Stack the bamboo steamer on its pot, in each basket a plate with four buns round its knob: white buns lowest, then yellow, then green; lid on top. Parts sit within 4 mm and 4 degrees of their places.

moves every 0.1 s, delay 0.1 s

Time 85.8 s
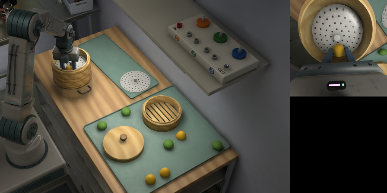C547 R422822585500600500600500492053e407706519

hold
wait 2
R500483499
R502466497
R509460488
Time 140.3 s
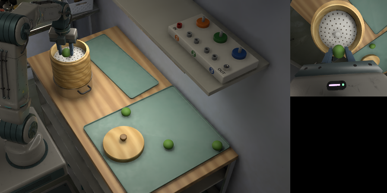C547 R422798585500600500600500492039e401701508

R500526500e500505514
R500514499
R499506500500500500516
hold
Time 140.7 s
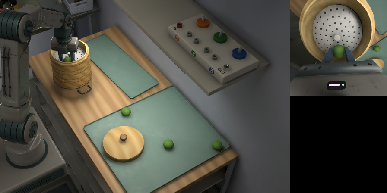C547 R422809585500600500600500492039e401703514

R500499500
hold
hold
hold
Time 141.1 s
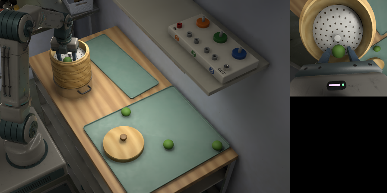C547 R422809585500600500600500492055e401703514

R500485500
R502470499
R512465493
R523470487500499500500
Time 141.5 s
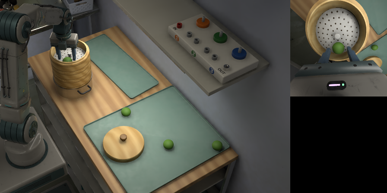C547 R423801585500600500600500492055e401702511

R536482481500497500500
R543493477500495500505
R548503475499494500500
R548508476500494500500
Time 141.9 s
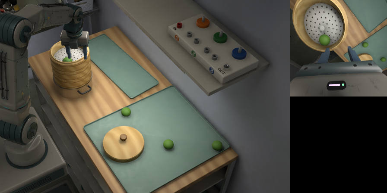C547 R438795577500600500600500497060e402700505

R547512476500494500500
R546514475500493499500
R546517476500493499500
R545520476500494500500
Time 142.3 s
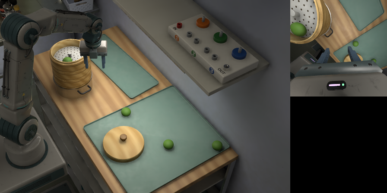C547 R458800567500600500600500507060e408701505

R543525478500494500500
R540530479500494499500
R536535481500493499500
R532539483500493499500
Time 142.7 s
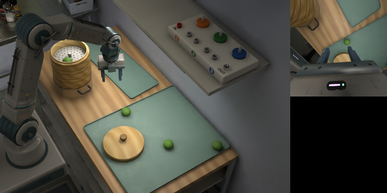C547 R475811558500600500599500516060e417704509

R527544486500494500500
R521547489500494500500
R515550492500496499500e527521518
R511550494500497499500e525522519
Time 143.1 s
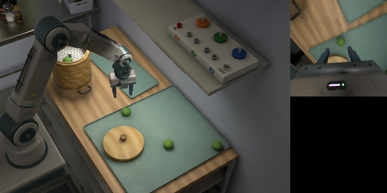C547 R486830553499600500597501525060e430711515

R506544497
R503534499
R500518499
hold
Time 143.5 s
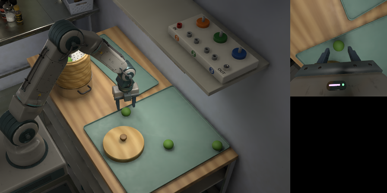C547 R488847551500600500596500527060e439720522

R500499500
hold
R501502500
R500510501
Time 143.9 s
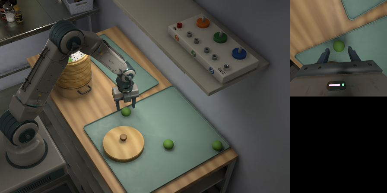C547 R488847551500600500596500527060e440720522

R500519502
R500522502
R500518501
R499511500
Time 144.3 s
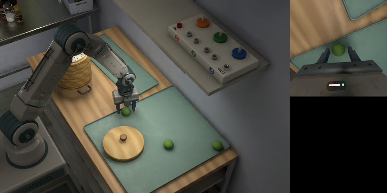C547 R488854552500600500596500527060e443724525

hold
hold
R500500499500500500478
hold
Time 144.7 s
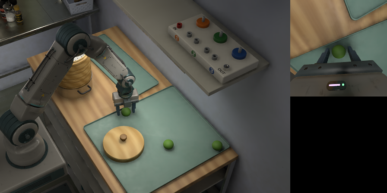C547 R488857552500600500596500527060e444726525

hold
hold
hold
hold
R500490500
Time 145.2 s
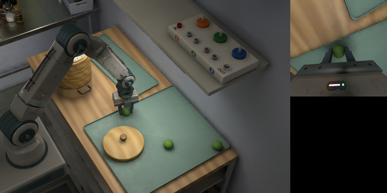C547 R488857552500600500596500527039e444726525

R500478501
R499462502
R497452503
R494447505
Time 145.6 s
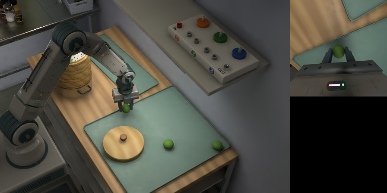C547 R488848552500600500596500527039e441721523

R491446507
R488447510500502500500
R485450513500504500500
R480453518500505501500
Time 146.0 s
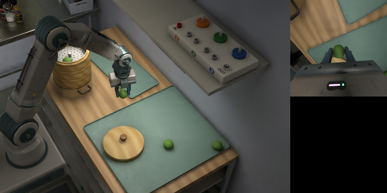C547 R484826555500600500597499526039e429711515

R476456522500505501500
R471461525500506500500
R468466528500506500500
R465472531499506501500
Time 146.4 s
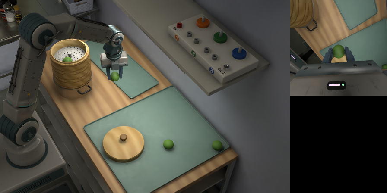C547 R475807563500600500598499518039e418705511

R463478533499506501500e482498506
R461483535500506500500
R459486536500506500500
R460489536500507501500
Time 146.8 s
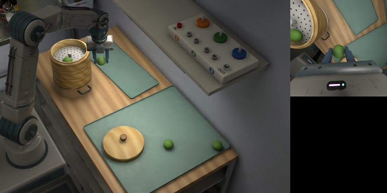C547 R459797577500600500600500509039e411704512

R460491536500506501500
R459492536500506500500
R459493536500506500500
R459496536500506500500
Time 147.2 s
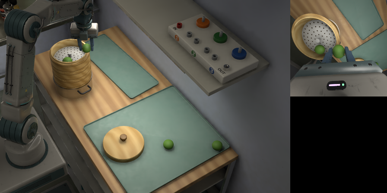C547 R442793592500600500600500500039e406705517

R462500534501505501500
R470508526501503501500
R480514517500502500500
R491511509
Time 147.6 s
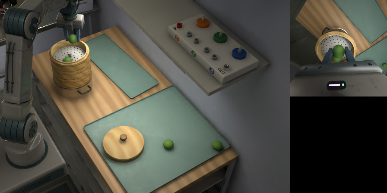C547 R426793605500600500600500493039e403708525

R497504503
hold
hold
hold
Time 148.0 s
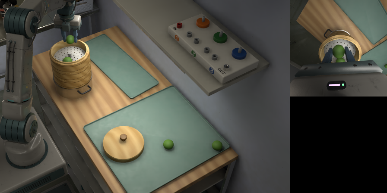C547 R424796607500600500600500492039e402709527

hold
R501515500
R501529500
R500533500
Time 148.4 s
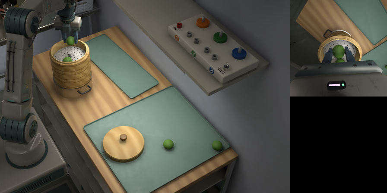C547 R424800607500600500600500492039e402710527

R500526500
R500515499
R500506499500500500516
hold
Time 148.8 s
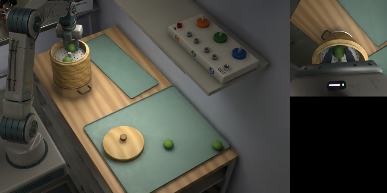C547 R424809608500600500600500492039e403712531

R500499500
hold
hold
hold
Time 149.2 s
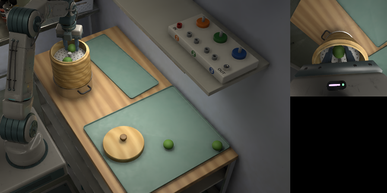C547 R424809608500600500600500492039e403712531

hold
hold
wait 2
R500484499
R502469498
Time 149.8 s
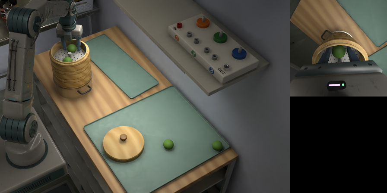C547 R424809608500600499600500492055e403712531

R513463491
R525468484
R538479477501504500500
R544490472502508500505e506492482
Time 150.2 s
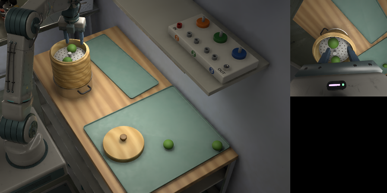C547 R431795603500600500600500492055e404709525

R547499470503512500500
R547504471504515499500
R548507471505516498500
R547509471506517498500
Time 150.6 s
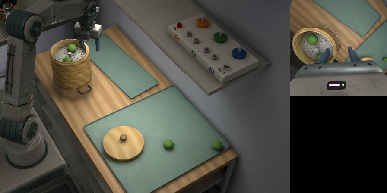C547 R450795591501600505596500473060e407706518

R546511471506517498500
R546512471505517497500
R546513471504517497500
R546514471504517497500
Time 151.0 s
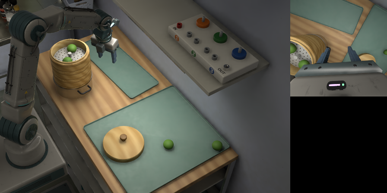C547 R470800580507599512587500451060e412704513

R547516471503517498500
R547516471501518499500
R546516471501518498500
R546516472502517497500
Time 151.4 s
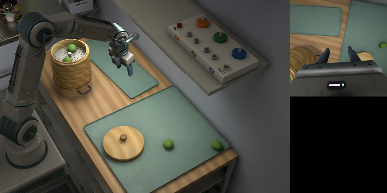C547 R490806567512598513572500430060e418706514

R546516471502517497500
R546517471502517496500
R546517471502517496500e521512508
R546516471503517496500e522514508
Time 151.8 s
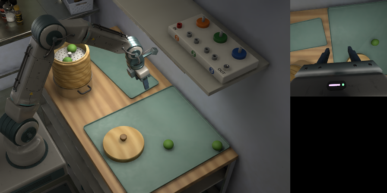C547 R509813556520597512553500415060e427711516

R546517471502518496500e524516507
R546517471501518495500e525518506
R546516471501517495500e526519506
R546516471501517495500
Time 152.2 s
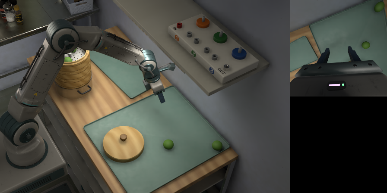C547 R528820544528596508529500404060e437717519

R546517470501517496500
R545517471501517496500
R545517470500517495500
R546517471500517495500
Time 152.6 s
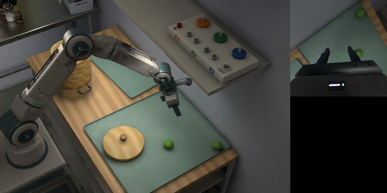C547 R547827532535594502505500400060e449727522

R546517471500517495500
R546517471500518495500
R545516471499518495500
R545517471499517496500
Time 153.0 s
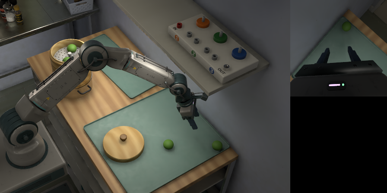C547 R567834520540591492480500402060e461742523

R545518471499515496500
R544520471499513496500
R534521478499508497500
R523520485
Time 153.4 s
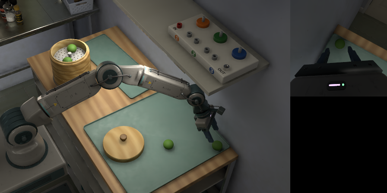C547 R585842508542589481460500408060e474762520

R512512493500501499500
hold
hold
hold
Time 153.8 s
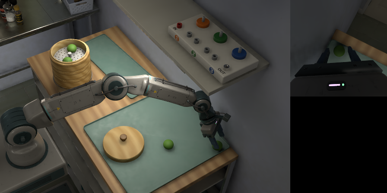C547 R590847506542588481458500409060e479773515

R500500500
R500502500
R500510500
R500518499
